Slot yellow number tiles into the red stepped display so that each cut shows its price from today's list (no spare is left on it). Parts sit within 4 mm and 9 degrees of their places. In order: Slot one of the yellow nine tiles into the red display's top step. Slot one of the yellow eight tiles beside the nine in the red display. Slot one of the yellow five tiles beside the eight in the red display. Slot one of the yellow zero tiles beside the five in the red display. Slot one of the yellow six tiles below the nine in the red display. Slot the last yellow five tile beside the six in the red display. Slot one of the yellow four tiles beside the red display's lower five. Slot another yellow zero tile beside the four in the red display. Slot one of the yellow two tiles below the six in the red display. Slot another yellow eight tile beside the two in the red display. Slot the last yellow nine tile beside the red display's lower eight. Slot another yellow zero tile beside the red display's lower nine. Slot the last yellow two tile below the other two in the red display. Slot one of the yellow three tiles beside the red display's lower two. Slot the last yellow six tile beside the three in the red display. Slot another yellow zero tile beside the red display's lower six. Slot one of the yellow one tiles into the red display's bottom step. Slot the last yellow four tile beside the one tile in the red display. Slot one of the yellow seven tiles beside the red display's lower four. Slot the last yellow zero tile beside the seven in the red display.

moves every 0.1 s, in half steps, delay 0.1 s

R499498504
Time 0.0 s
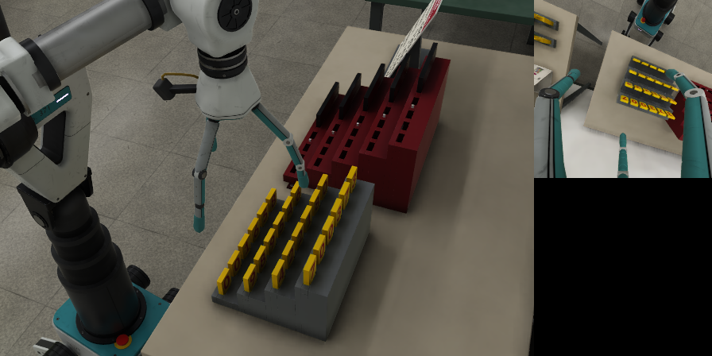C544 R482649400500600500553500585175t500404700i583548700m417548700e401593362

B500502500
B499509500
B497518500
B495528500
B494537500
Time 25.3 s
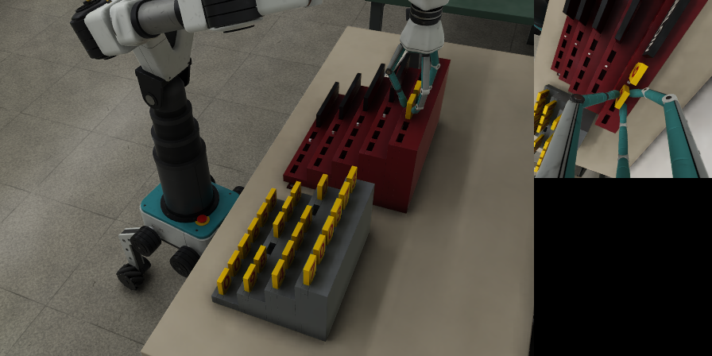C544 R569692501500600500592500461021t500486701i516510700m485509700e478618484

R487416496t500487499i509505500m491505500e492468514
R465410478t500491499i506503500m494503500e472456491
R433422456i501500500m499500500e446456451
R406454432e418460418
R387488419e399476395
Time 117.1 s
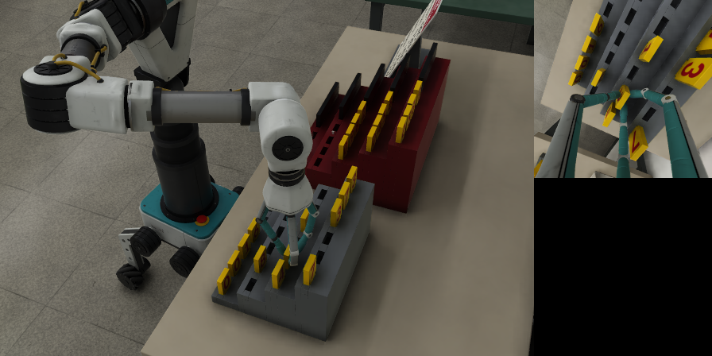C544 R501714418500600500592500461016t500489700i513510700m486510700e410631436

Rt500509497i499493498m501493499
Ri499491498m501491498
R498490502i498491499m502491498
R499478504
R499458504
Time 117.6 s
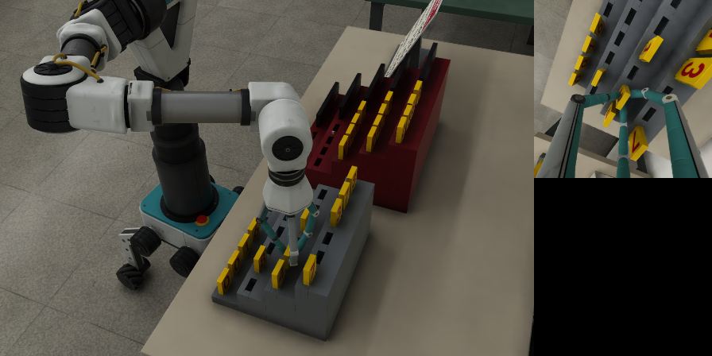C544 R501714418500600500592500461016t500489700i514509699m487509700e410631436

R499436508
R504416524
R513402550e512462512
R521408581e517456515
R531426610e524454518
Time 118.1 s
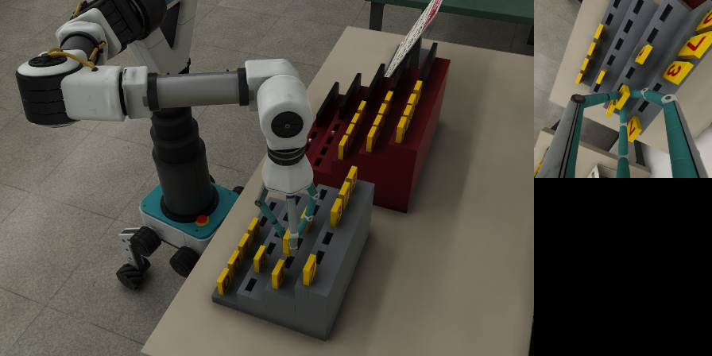C544 R501702420501600500592500461015t500489700i513509700m487509700e410627437

R534454628
R538480637
R538498641
R539508643e550480517
R539514643e557480520
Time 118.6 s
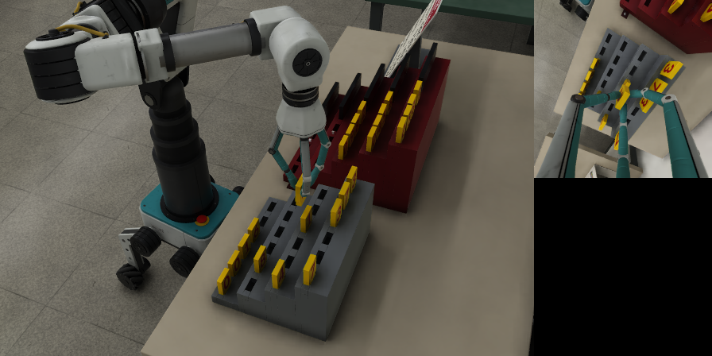C544 R508693444500600499592500461015t500489700i513509700m487509700e416620440

R537516644e561480523
R537518646e564482525
R537518644e571484530
R539518643e576484535
R539518643e581486540
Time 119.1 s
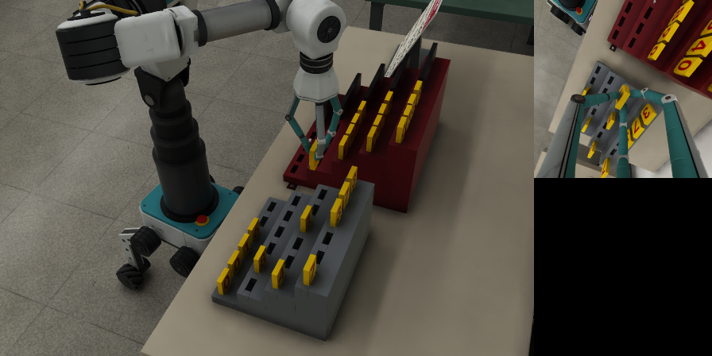C544 R516696473500600499592500461015t500489700i513509700m487509700e429615446

R539518643e584486545
R539518643e584488549
R537520644e588492555
R537524642e586494559
R538532639
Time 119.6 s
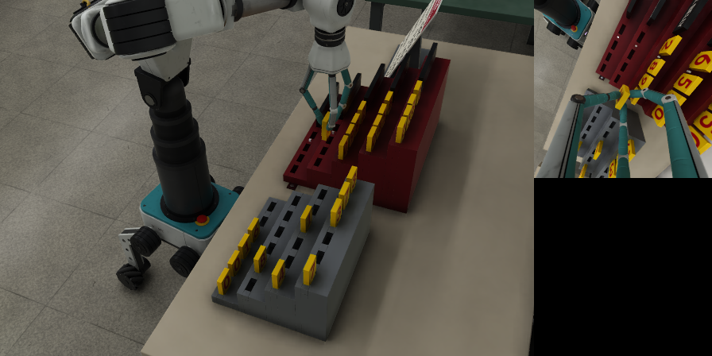C544 R524700501500600499592500461015t500489700i513509700m487509700e446611456

R537544635
R533556622
R527566599
R517566570e556530538
R510560541e537528522
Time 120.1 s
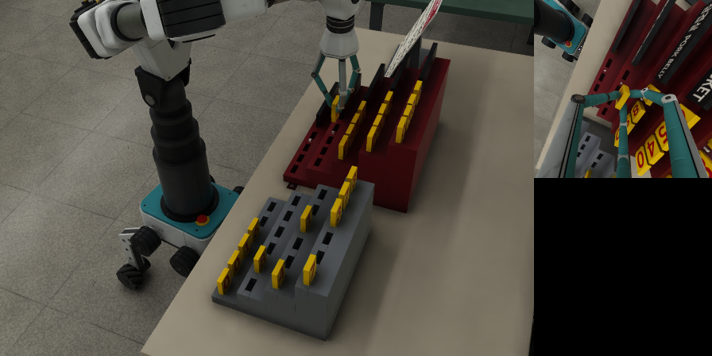C544 R531710526500600500592500461015t500489700i513509700m487509700e464613469

R504544522e520522509
Re508514501
R499510504
hold
hold
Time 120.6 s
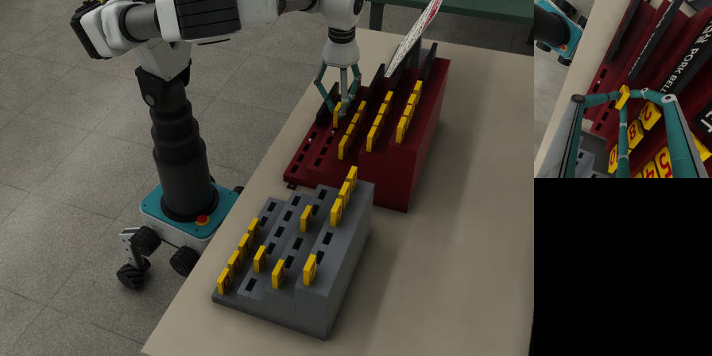C544 R533718531500600500592500461015t500489700i513509700m487509700e469616472

hold
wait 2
R498502502
R500508502
R498516502
R498520502
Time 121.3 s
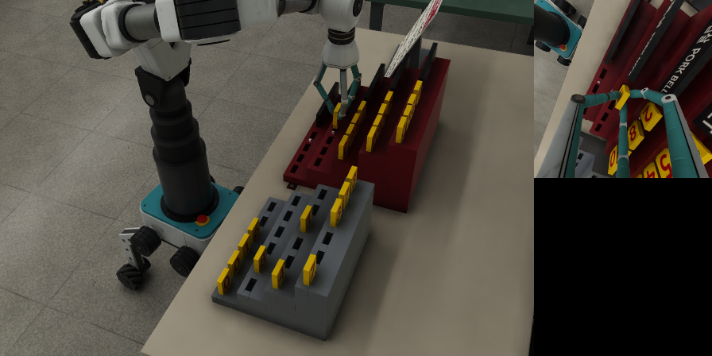C544 R533719531500600500592500461015t500489700i513509700m487509700e469617472

R498520502
R500520502
R500516502
R500514502
R498510502
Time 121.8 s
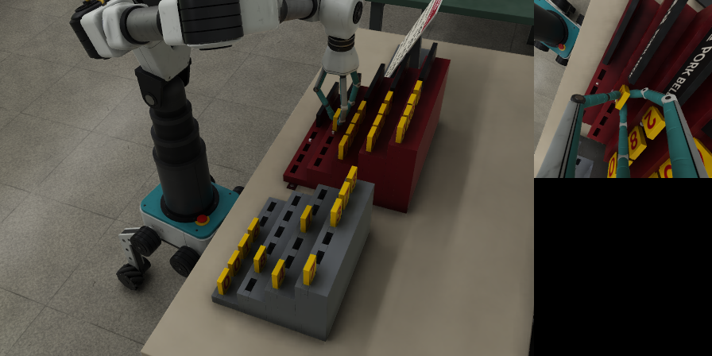C544 R533724531500600500592500461015t500489700i513509700m487509700e470619472

hold
hold
hold
Rt500501500i500499500m500499500
Rt500499500i500500501m500500501
R500498502i501500500m499500500
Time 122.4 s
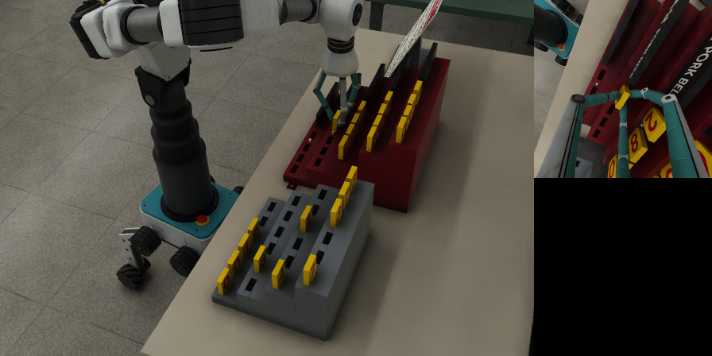C544 R533725531500600500592500461016t500488701i513509700m487509699e470620471

R501492504t500499500i502501500m498501500
R501476504t500499499i502501499m497501499
R500456502t500498500i503501500m497501500
R499432494t500490500i507503500m493503500e479468496
R499414482t500487499i509505500m491505500e472464491
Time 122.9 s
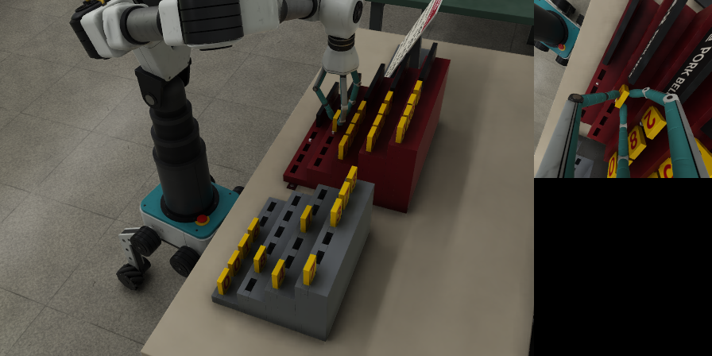C544 R533722531500600500592500461022t500486700i516510700m484510699e470619471

R500402457t500491499i506503500m494503500e458458481
R500398433i501500500m499500500
R499406407
R500416392
R500430382
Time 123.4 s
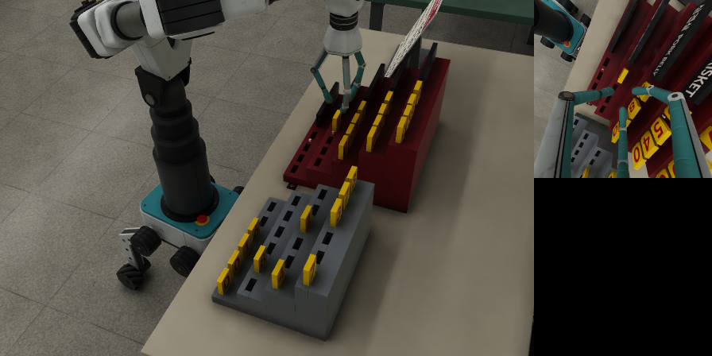C544 R533704522501600500592499461040t500474700i523513700m477513700e461611467

R501438376e445498457
R501446372e448500461
R500450370
R500456368
R499460366
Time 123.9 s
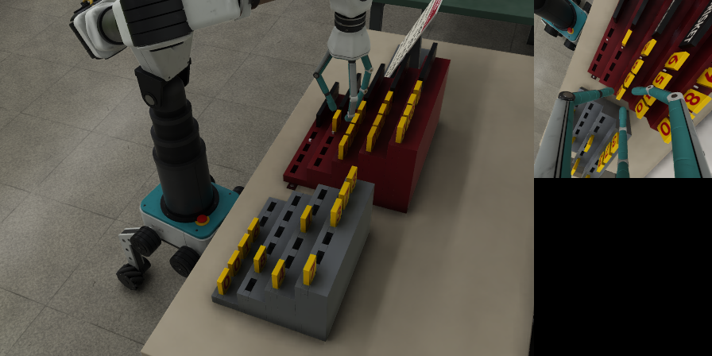C544 R533692496500600501592500461040t500474700i523513700m477513700e449610458

R499470366e468516471
R499486366e475520474
R501514372e481528475
R501544384
R500566413
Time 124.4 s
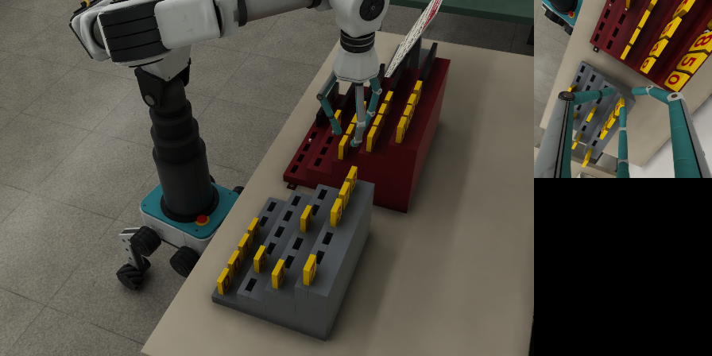C544 R533687469500600501592500461040t500474700i523513700m477513700e443614452

R500576443
R499568474
R500552490
R500530500
hold
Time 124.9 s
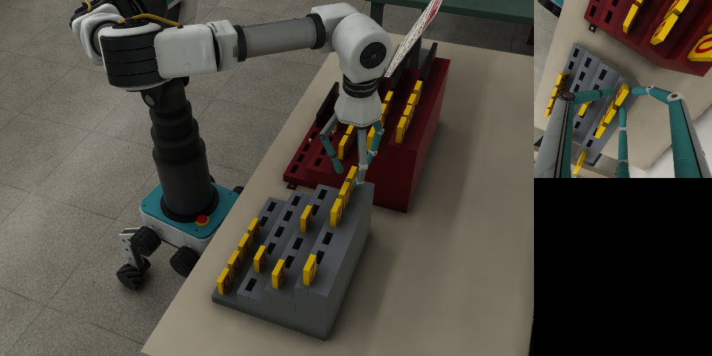C544 R533701456500600500592500461040t500474700i523513700m477513700e442622448

R499504504
hold
hold
hold
Rt500503501i495497500m505497500
hold
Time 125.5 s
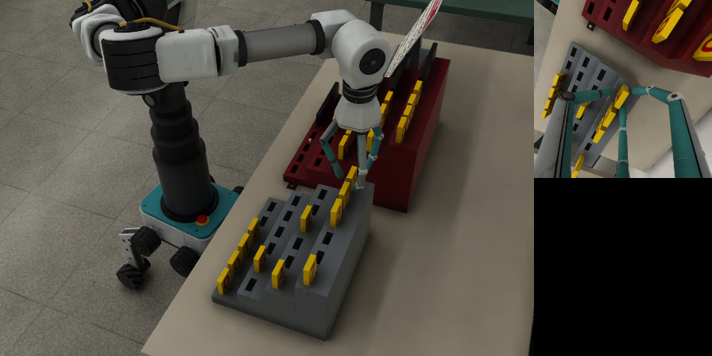C544 R534703456500600500592500461040t500474700i523513700m477513700e442623448

Rt500503501i495497500m505497500
Rt500505501i495497500m505497500
Rt500505500
Rt500506500m503498500
Rt500507499
